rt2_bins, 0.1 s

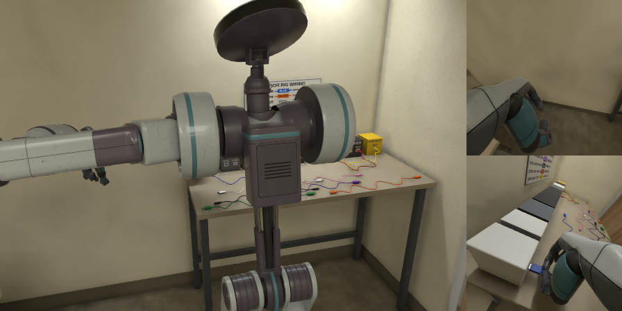R 841 81 44, 19 9 -98, -2 -100 -9, 0, tips 23 48 133, 28 67 137, 9 56 79. L 429 516 218, 16 -20 -97, -78 -63 0, 11, tips 24 -36 134, 26 -81 135, 8 -54 93. Base. Camera -953 298 817, 91 -21 -36, -23 -97 -2

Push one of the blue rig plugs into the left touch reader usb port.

0 129 128 128 128 128 128 255 128 128 128 128 128 128 128 128 128 128 128 128 128 128 128 231 128 128 128 128 128 128 128 128 128 128 128 128
